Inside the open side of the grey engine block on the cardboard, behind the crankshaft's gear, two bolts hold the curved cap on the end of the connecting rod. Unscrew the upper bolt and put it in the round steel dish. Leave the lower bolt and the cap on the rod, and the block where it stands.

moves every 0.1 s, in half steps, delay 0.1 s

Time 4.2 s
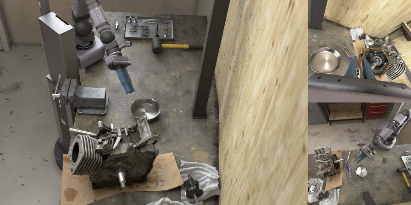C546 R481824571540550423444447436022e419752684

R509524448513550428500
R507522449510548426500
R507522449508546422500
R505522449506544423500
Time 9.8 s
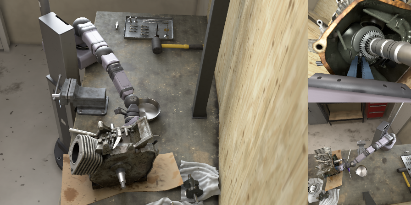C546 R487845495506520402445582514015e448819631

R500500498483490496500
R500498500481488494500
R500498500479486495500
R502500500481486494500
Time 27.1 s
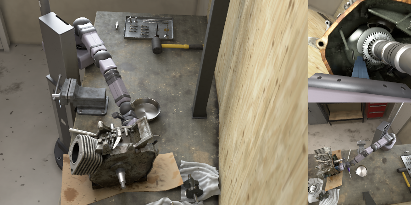C546 R489842492516501401442581492000e445825629

R497494525
R495500523
R493508509
R495510493
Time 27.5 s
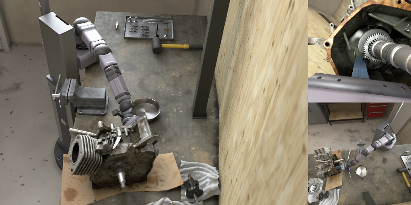C546 R488841495516501401442581492000e445815630

R500506484
R499508480
R499506480
R500502488
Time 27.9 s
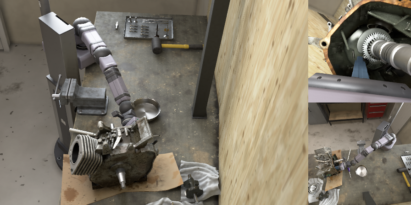C546 R488841493516501401442581492000e445820629

R501498496
R501496508
R499494520
R495498525
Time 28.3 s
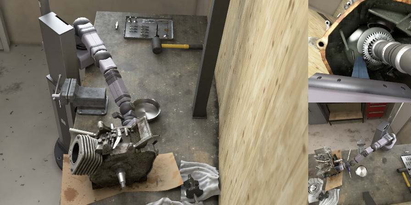C546 R489841492515502401442581492000e445822629

R494504515
R494510499
R498508486
R499508480
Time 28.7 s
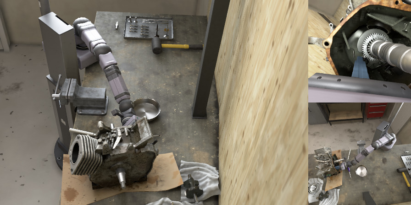C546 R488841495516501401442581492000e445815630

R499506478
R500504484
R501498492
R500496502
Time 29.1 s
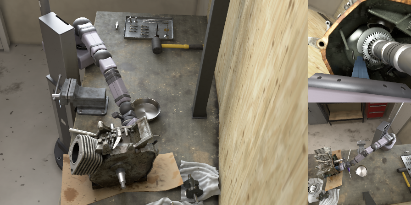C546 R489842492516501401442581492000e445824629

R498494516
R497496527
R495502521
R492510503
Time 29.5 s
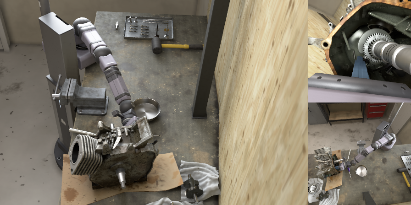C546 R488841495515501401442581492000e445816630

R496510488
R499508480
R499508480
R500506482
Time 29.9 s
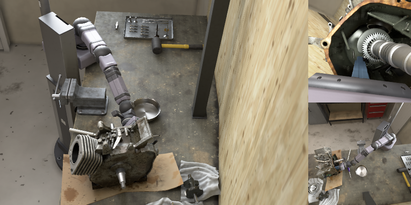C546 R488841494516501401442581492000e445819629

R501500490
R502496498
R500494514
R496496529
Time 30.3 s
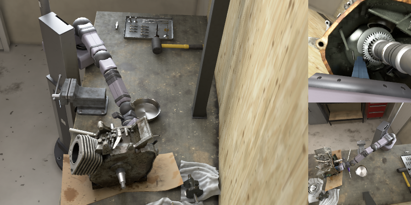C546 R489841492515502401442581492000e445824629

R499500534502500498500
R502508530503500496520
R498518518505500493500
R489528508505498491500
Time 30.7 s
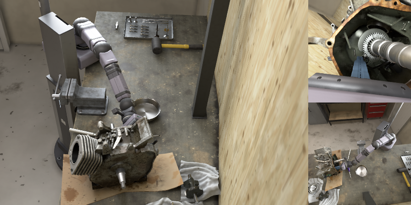C546 R489841498516502401444582493015e446811631

R487526494503498494500
R494514485
R501504480
R503500477
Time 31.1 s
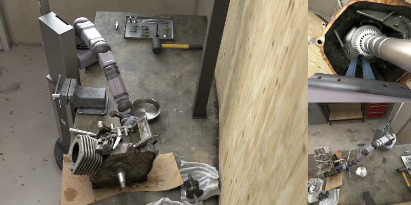C546 R487846497517504401447585494020e445812630

R502500484
hold
R502500500
R502500500500500500494
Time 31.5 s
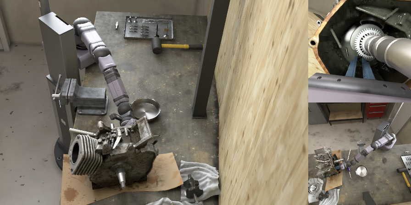C546 R487846494517504401447585494020e444818629

hold
R500500500
hold
hold
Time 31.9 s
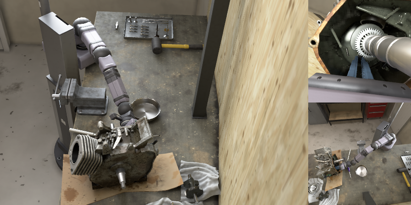C546 R487846494517504401447585494014e445818629

R496504503
R494508501
R496510488
R499508476
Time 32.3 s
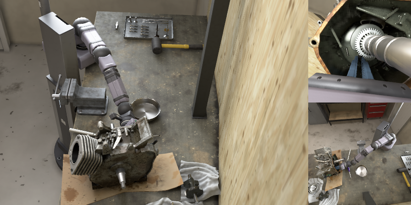C546 R487846494517503401447585494015e444818629

R504500481
R505494493
R504492512
R499492524
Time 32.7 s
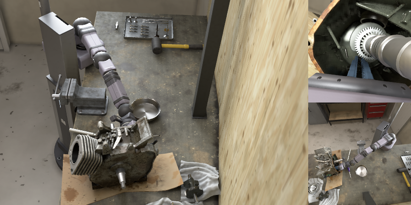C546 R488846491517504401447585495014e444826629

R495500521
R493508507
R496510486
R501510474
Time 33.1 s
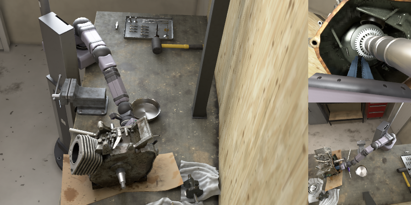C546 R487846495517503401447585494014e444817629

R506502481
R505494495
R504492512
R499492524
